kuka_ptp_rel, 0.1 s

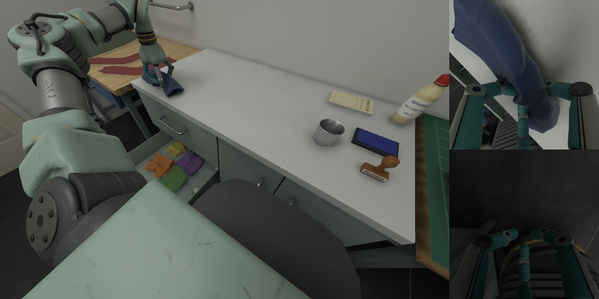R joints -19 73 -49 114 -164 53 72, 132 -418 -21, 0 0 -100, -87 50 0, 24, tips 0 -20 147, 18 10 146, -17 10 147. L joints -53 111 54 64 -117 117 -51, 445 613 432, 0 -1 -100, 100 -6 0, 27, tips 0 29 140, 15 -11 134, -14 -11 133. Torso joints 134. Base. Head 34 52. Camera 85 43 762, 51 35 -79, 57 -82 0

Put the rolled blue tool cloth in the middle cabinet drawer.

R: GRIP(24.1)
L: GRIP(11.9)
L: SET_thumb({thumb_x 0.0, thumb_y 1.2, thumb_z 0.8})
L: SET_index({index_x 2.2, index_y -1.3, index_z 1.0})
L: SET_middle({middle_x -1.8, middle_y -0.9, middle_z 1.4})
